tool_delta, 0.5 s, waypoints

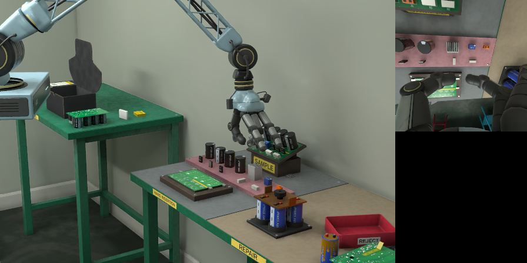R 155 605 1976, 6 99 -10, 52 -11 -84, 19, tips 0 -23 157, 30 125 157, 0 20 160, -30 125 157. Base. Camera 748, 0 27 96, 100 0 0

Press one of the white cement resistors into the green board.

R493479584499501500499t500500500i500499500m500500500r500499500 B500500500
